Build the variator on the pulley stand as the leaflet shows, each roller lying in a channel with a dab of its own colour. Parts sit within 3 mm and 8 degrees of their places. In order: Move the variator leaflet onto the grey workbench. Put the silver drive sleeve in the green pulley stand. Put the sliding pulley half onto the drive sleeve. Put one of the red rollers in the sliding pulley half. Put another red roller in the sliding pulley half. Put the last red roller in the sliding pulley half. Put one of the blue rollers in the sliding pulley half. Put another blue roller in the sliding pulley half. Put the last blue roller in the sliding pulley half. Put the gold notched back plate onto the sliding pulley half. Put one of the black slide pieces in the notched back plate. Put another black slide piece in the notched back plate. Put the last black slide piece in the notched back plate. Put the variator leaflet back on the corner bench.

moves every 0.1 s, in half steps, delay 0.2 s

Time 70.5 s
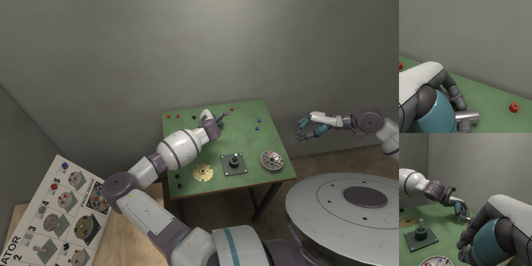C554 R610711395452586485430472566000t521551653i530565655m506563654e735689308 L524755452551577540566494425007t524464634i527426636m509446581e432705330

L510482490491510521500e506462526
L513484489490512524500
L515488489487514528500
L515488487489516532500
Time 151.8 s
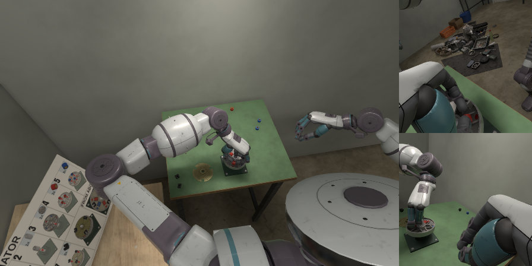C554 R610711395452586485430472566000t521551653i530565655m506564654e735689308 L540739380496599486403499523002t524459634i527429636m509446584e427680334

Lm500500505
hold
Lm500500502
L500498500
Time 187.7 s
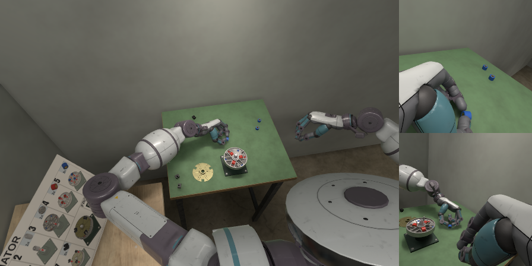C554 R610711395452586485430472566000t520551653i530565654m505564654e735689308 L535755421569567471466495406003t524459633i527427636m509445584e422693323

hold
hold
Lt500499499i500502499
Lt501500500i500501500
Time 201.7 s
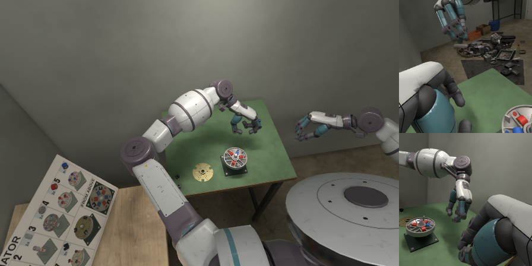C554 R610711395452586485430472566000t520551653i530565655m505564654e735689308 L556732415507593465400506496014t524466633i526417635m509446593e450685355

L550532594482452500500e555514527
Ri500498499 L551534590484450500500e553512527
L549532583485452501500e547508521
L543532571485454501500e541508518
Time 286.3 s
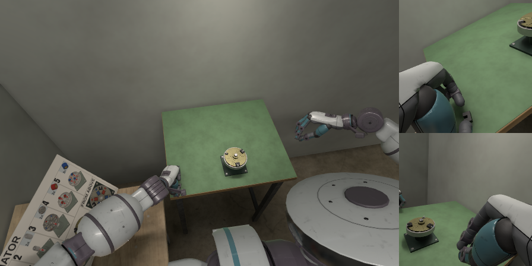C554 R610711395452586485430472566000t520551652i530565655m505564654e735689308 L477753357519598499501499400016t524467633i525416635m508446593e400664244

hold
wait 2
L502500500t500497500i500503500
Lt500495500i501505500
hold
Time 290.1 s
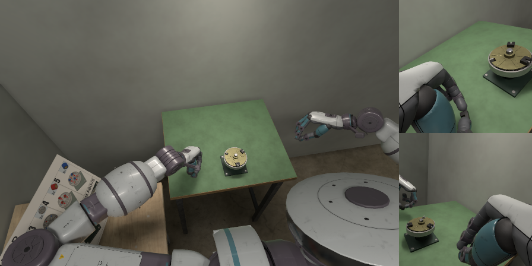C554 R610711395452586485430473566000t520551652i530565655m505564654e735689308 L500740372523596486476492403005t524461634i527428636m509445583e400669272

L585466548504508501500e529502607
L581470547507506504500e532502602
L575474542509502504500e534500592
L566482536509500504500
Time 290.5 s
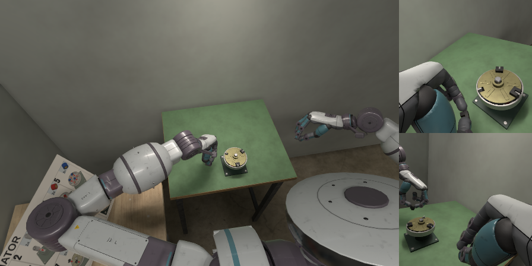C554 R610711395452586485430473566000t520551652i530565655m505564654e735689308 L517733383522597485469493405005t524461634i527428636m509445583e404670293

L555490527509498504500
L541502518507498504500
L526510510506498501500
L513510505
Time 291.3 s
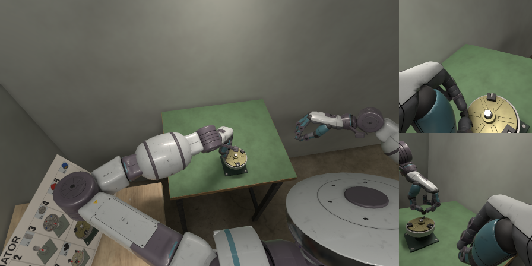C554 R610711395452586485430472566000t520551652i530565655m505564654e735689308 L532731391518598493470499405005t524461634i527428636m509445583e413673314

L498506500498500502500
L498510500495500503500
L500514502
L500510502498500502500
L500508500498500500500
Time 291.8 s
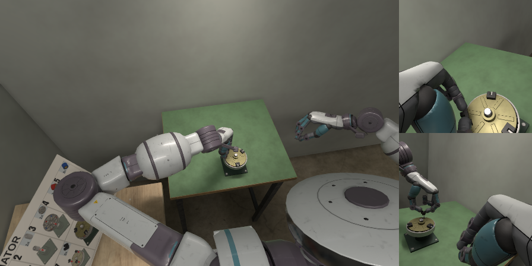C554 R610711395452586485430472566000t520551652i530565655m505564654e735689308 L532732390517598491470497405005t524461634i527428636m509445583e413673314

L500502500
Lt501496498i500503499
hold
hold
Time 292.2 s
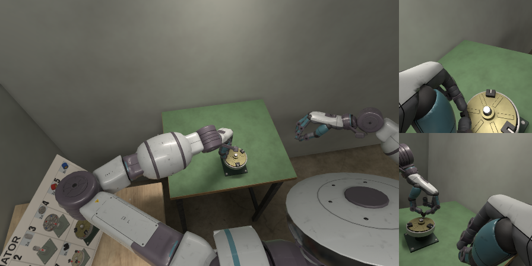C554 R610711395452586485430472566000t520551652i530565655m505564654e735689308 L532734391517598490470495405005t524461634i527428636m509445583e413673315

hold
L500500500500498500500
L500502500
L500506500
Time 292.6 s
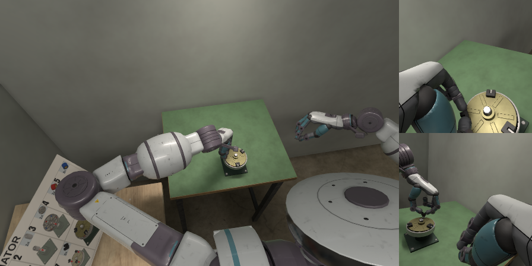C554 R610711395452586485430472566000t520551652i530565655m505564654e735689308 L532734391517598490470495405005t524461633i527427636m509445583e413673315

L500508500
L498506502
L498504502
hold
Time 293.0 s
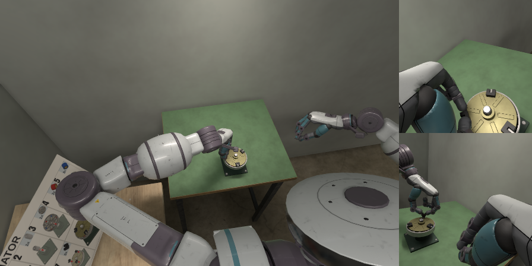C554 R610711395452586485430472566000t520551652i530565655m505564654e735689308 L532735391517598490471495404005t524461633i527427636m509445583e413674315

L500506500
L500510500
L500512498
L502512498
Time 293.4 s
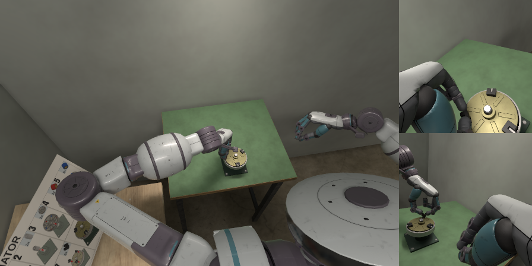C554 R610711395452586485430472566000t520551652i530565655m505564654e735689308 L531736391517598490471496404005t525461633i527427636m509445583e413674315

L502510500
hold
hold
hold
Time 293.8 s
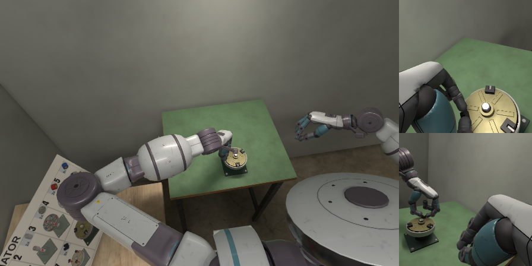C554 R610711395452586485430472566000t520551652i530565655m505564654e735689308 L532738391517598490471495404005t525461633i527427636m509445583e413675315

hold
L498500498500496500500
L498500498500492500500
L499500496500492500500
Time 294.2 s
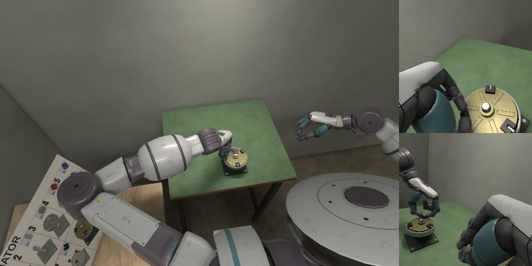C554 R610711395452586485430472566000t520551652i530565655m505564654e735689308 L532738391517598490471495404005t525461633i527427636m509445583e413676315

L498500498500492500500
hold
hold
hold
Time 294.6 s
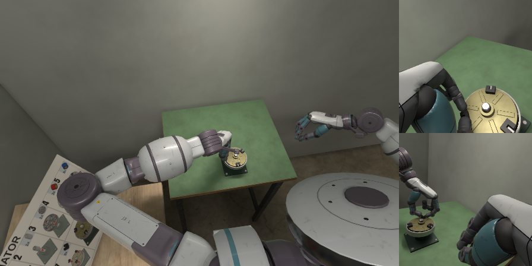C554 R610711395452586485430472566000t520551652i530565655m505564654e735689308 L531738390518598491477496403005t525461633i527427636m509445583e413676315

Lt500498499i500502499
Lt501500500i500501500
Lt500501500i500499500
hold
Lt500502500i500498500
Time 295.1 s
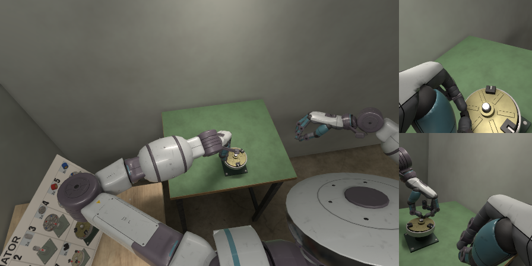C554 R610711395452586485430472566000t520551652i530565655m505564654e735689308 L531738390518598491477496403005t525461633i527427636m509445583e413676315

Lt499504500i499494500m500500504
Lt500506500i499492499m500501507
Lt499504500m500500507
Lt500501500m500500506
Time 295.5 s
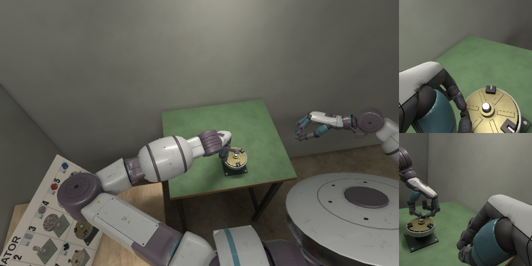C554 R610711395452586485430472566000t520551652i530565655m505564654e735689308 L531738390518598491477496403009t524464633i526423636m509445585e413676315

Lt500499500
hold
Lt500499500m500500501
L500498500
L500496500
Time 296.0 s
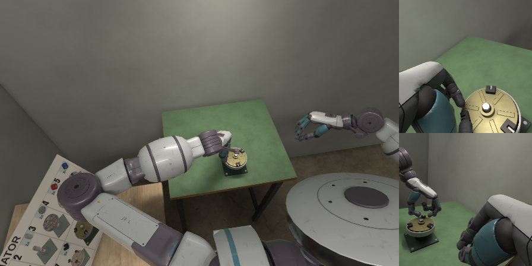C554 R610711395452586485430472566000t520551652i530565655m505564654e735689308 L531738390518598491477495403014t524466633i526418635m509446592e413676315

L500490500e500488502
L500486500
L500480500
L500478498
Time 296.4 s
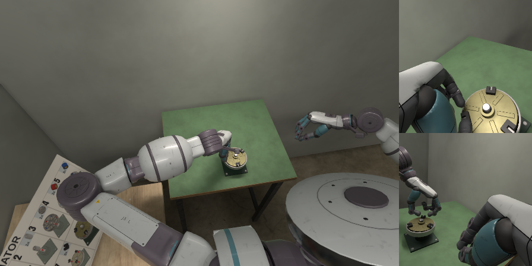C554 R610711395452586485430472566000t520551652i530565655m505564654e735689308 L531737390518598491477496403013t524465633i526418635m509446593e413675315

L500480498
hold
hold
hold
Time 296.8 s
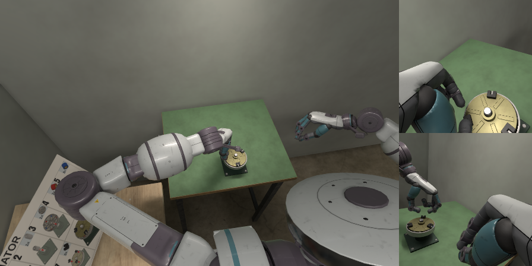C554 R610711395452586485430472566000t520551652i530565655m505564654e735689308 L531733390518598491477496403013t524465633i526418635m509446593e413673315

hold
Lt500503505i499495507m500500505
Lt500516515i499480517m499496524
Lt499533520i500463519m497471551
Lt500537515i503463511m497434555
Lt500529505i506473501m499437536
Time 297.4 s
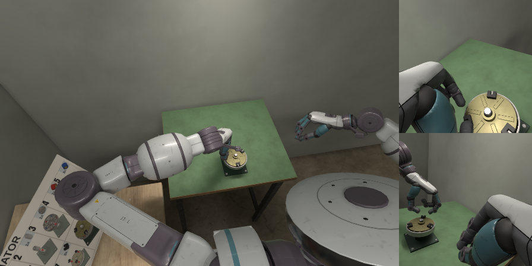C554 R610711395452586485430472566000t520551652i530565655m505564654e735689308 L531733390518598491477495403021t524470639i525411644m508446600e413673315

Lt498517499m500457511
Lt497509498m500478500
Lt498505498
hold
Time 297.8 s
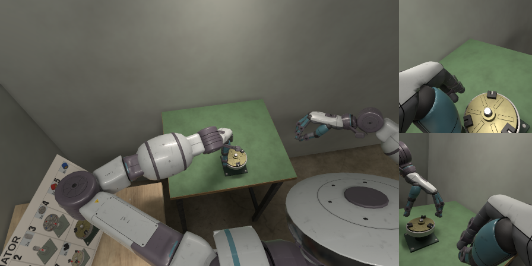C554 R610711395452586485430472566000t520551652i530565655m505564654e735689308 L531733390518598491477495403112t524509653i529372654m506381655e413673315

L500496502t500496501i500502501m500502500
L499480504500498502500t500492501i500505501m500507500
L493460505497496503500t500489502i500508501m500510500
L475442502495492503500t500488500i500509500m500511499
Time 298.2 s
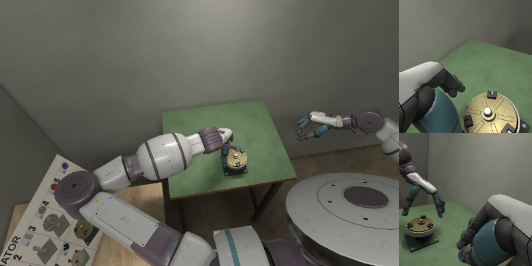C554 R610711395452586485430472566000t520551652i530565655m505564654e735689308 L531733390518598491477495403119t522513652i530371654m505370655e413673315

L451436501491488504500t500489500i500510500m500511500e485458476
L427430498488484506500t500490500i500510500m500511500e478454460
L413432492488482506500t500490500i500511500m500511500e473458447
L404436488487480505500t500490500i500511500m500511500e471466438
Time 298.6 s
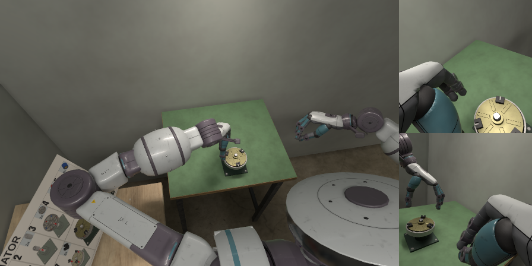C554 R610711395452586485430472566000t520551652i530565655m505564654e735689308 L527723391516598489482492402095t522498653i530383655m506384654e412668313

L400442487487478505500t500489500i500511500m500511500e475472439
L398442487487478505500t500490500i500510500m500511500e474478435
L397446483487478503500t500490500i500511500m500512500e480482436
L396450478487476501500t500491500i500511500m500512500e481482432
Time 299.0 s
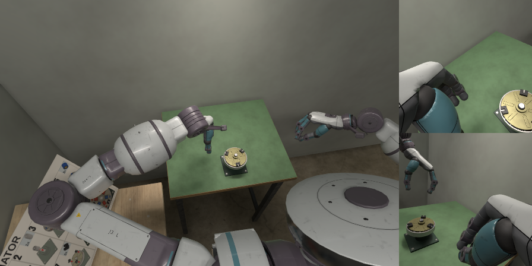C554 R610711395452586485430472566000t520551652i530565655m505564654e735689308 L508709388515597483496483401069t522486653i530396655m506397654e407660301

L394452478487476501500t500491500i500511500m500505500
L393456475487476501500t500493500i500506500m500504500
L393456473488476499500t500498500i500504500m500503500
L394458472488474499500t500501500m500501500
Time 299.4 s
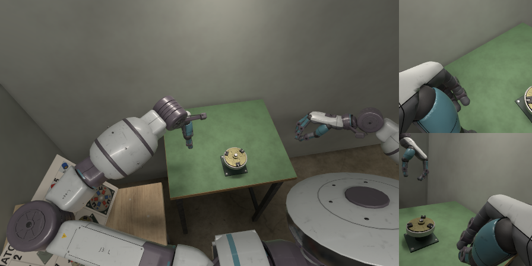C554 R610711395452586485430472566000t520551652i530565655m505564654e735689308 L487699384518596477512475404044t522475653i530410655m506411654e402657287

L392458469488472497500t500496499i500505499m500502500
L393460465488472497500t500499500i500501500
L394462463490472498500t500497500i500502500
L394464461491472496500t499500500i500498500
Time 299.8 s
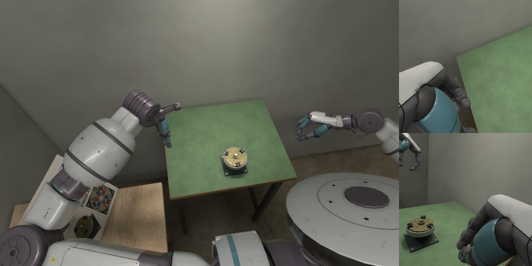C554 R610711395452586485430472566000t520551652i530565655m505564654e735689308 L466690378524593474529467410039t522472653i530414655m506412654e400657274

L392466459491472494500
L393468457493472494500
L395468456493472494500
L396468452495470495500
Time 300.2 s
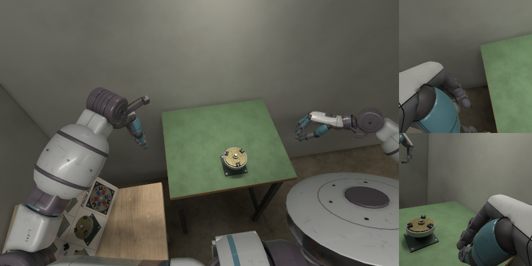C554 R610711395452586485430472566000t520551652i530565655m505564654e735689308 L445682370533591474544460420036t521470653i530415654m506414654e399658260

L395470449495470495500
L396474445497470493500
L398476442497470493500e504512446
L399476438497468493500e506516448
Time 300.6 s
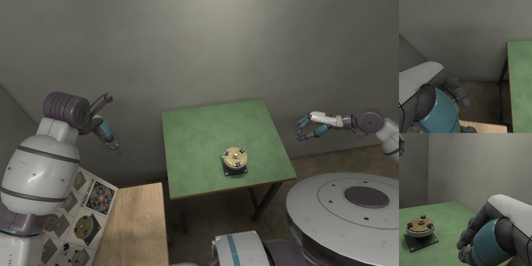C554 R610711395452586485430472566000t520551652i530565655m505564654e735689308 L424676360542588479558455432036t521470653i530414654m506414654e399659248

L402478436499468494500e505518450
L402480435502468492500
L405482431504468493500
L406486425503466495500
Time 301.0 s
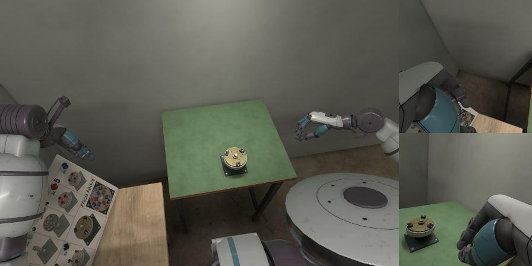C554 R610711395452586485430472566000t520551652i530565655m505564654e735689308 L404671348551585488569451446036t521470653i530414654m506414654e401662237

L411488422505466495500e516518440
L414492419505464495500e518522440
L417496415507464495500e523522436
L423504408509464498500e530512423
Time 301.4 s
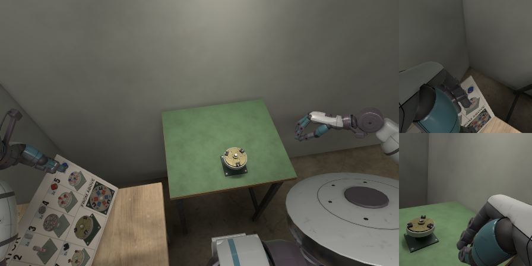C554 R610711395452586485430472566000t520551652i530565655m505564654e735689308 L385668334557582504577449462036t521470653i530414654m506414654e404665225

L430510404510466500500e537506412
L445516407510468500500e538510416
L463524418508472502500
L485530441506482501500
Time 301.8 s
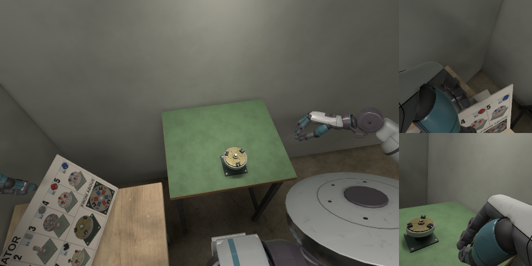C554 R610711395452586485430472566000t520551652i530565655m505564654e735689308 L370668316555580523583449479036t521470653i530414654m506414654e409668210

L498532463504490501500
L504522482
hold
hold
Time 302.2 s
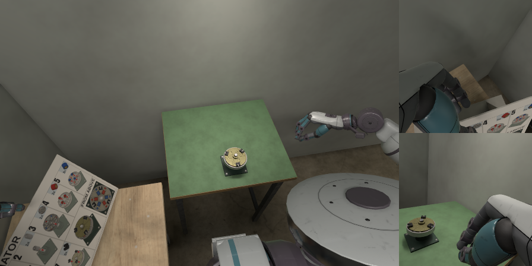C554 R610711394452586485430472566000t520551652i530565655m505564654e735689308 L365673304551579534586450488036t521470653i530414654m506414654e416671197

hold
L497510503
L495522505t501496500i500502500m500502500
L502538502t500499500i500501500m500501500e507510489
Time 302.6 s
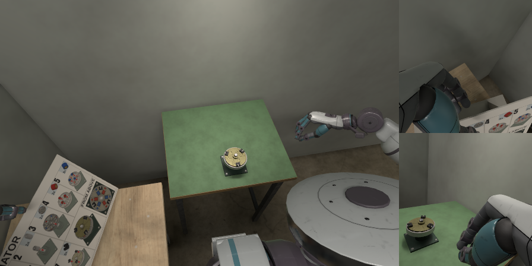C554 R610711395452586485430472566000t520551652i530565655m505564654e735689308 L365674303551579535586450489036t521470653i530414654m506414654e417671196

L512546501t500497500i500502500e513514480
L521548499t500501500i500501500e519518478
L523542497e518512475
L521534497e515510481
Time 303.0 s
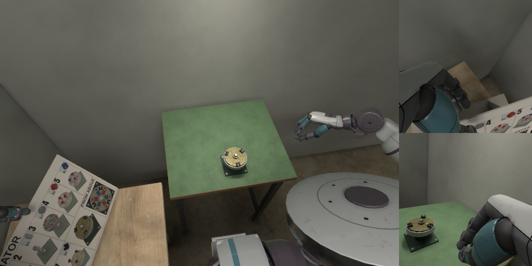C554 R610711395452586485430472566000t520551652i530565655m505564654e735689308 L366681304551579534586450489033t521468653i530415654m506415654e418673194

L515526497i500499500e512506484
Le506506493
L502506500
hold
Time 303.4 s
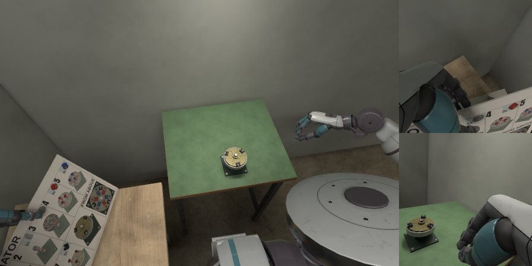C554 R610711395452586485430472566000t520551652i530565655m505564654e735689308 L370688303551579535586450489033t521469653i530416654m506415654e421675190

hold
L500498500
hold
Lt500499500i500501500m500502500
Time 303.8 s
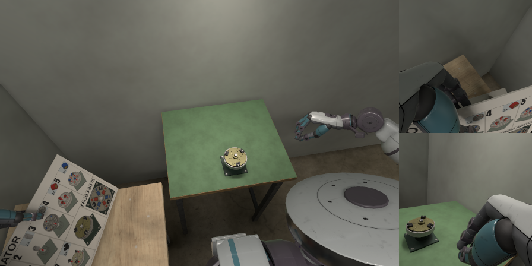C554 R610711395452586485430472566000t520551652i530565655m505564654e735689308 L370689303551579535586450489034t521469653i530415654m506415654e422675189

Lt500496500i500504500m500505500
hold
Lt500496500i500504500m500505500
Lt500497500i500504500m500505500
Lt500497500i500504500m500505500
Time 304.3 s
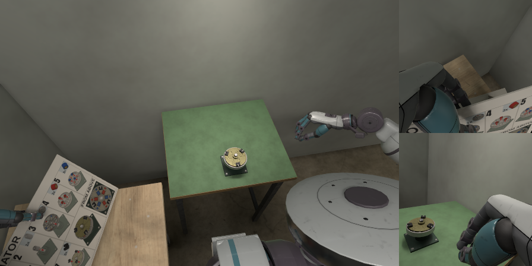C554 R610711395452586485430472566000t520551652i530565655m505564654e735689308 L370689303551579535586450489027t521466653i530418654m506419654e422675189

Lt500497500i500504500m500505500
Lt500496500i500504500m500505500
Li500504500m500505500
Lt500496500i500505500m500505500
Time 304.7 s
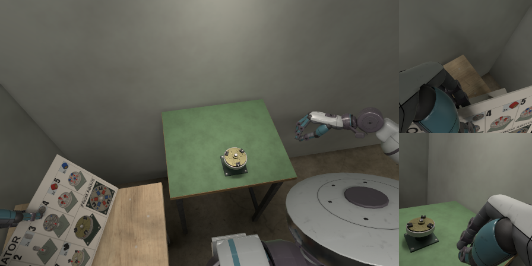C554 R610711395452586485430472566000t520551652i530565655m505564654e735689308 L370689303551579535586450489019t522462653i530423654m506424655e422675189

Lt500496500i500505500m500505500
Lt500496500i500505500m500505500
Lt500496500i500505500m500500499
Lt500496500i500505500
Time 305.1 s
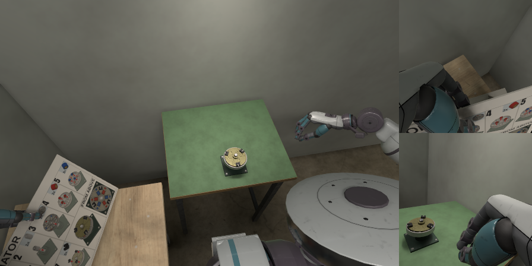C554 R610711395452586485430472566000t520551652i530565655m505564654e735689308 L370689303551579535586450489009t522458653i530428655m506430655e422675189

Lt499496500i500505500m500498500
Lt499496500i500500499
Lt500499500i500503499
Lt501495498i500505498m500502499
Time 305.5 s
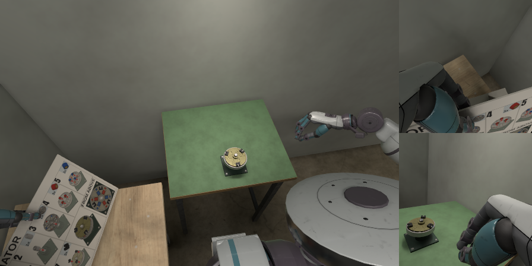C554 R610711395452586485430472566000t520551652i530565655m505564654e735689308 L370689303551579535586450489002t522454653i530432655m506430654e422675189

Lt501492497i500510497m500503498
Lt501490496m500503498
Lt501490497i499509497m500503499
Li499509497
hold
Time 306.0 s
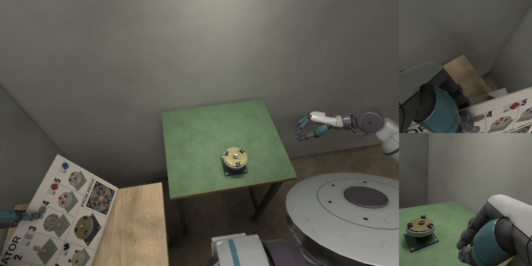C554 R610711395452586485430472566000t520551652i530565655m505564654e735689308 L370689303551579535586450489000t522452653i530433655m506432654e422675189

hold
L511494498501500504500
L521488497500500510500
L534482493501500515500
L545478494502500519500e520510476
L557476493503500523500e528516467
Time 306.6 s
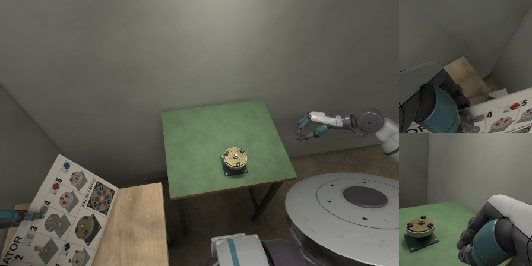C554 R610711395452586485430472566000t520551652i530565655m505564654e735689308 L372688303547581535588454489000t522452653i530434655m506432654e423675188

L563476492504500526500e530516466
L561478492505500524500e532512466
L551482493504500519500
L533474501
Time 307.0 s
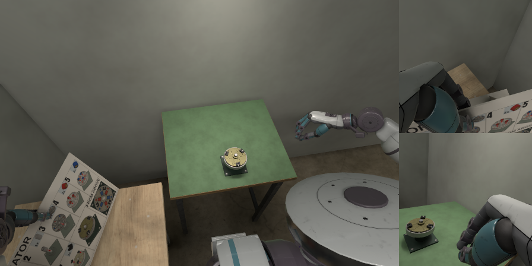C554 R610711395452586485430472566000t520551652i530565655m505564654e735689308 L383683301532587537595470488000t522452653i530434655m506432654e428678182

L516468510500502502500
L516448530e465482535
L526444549500506500500e454476549
L544446569498508500500e448478564
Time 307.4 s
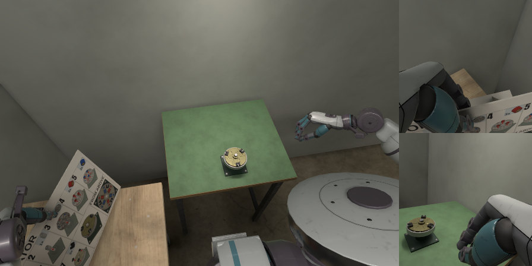C554 R610711395452586485430472566000t520551652i530565655m505564654e735688308 L389677302526589538596476488000t521452653i530434655m505432654e430678179

L555448582500510500500e445468571
L563462590500512498500e445468580
L565468593500514498500e445474586
L569472594500514500500e449476589
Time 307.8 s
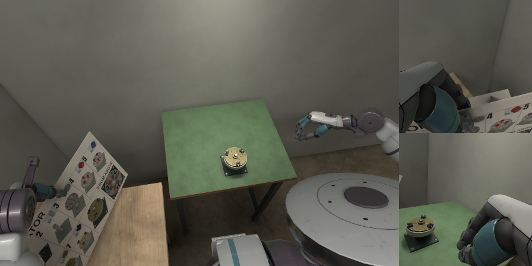C554 R610711395452586485430472566000t520551652i530565655m505564654e735689308 L398667316528589536596477483000t521452653i530434655m505432654e420672191

L569478594500516500500e453476590
L573486593500518500500
L574482591502518498500
L576490589500518498500
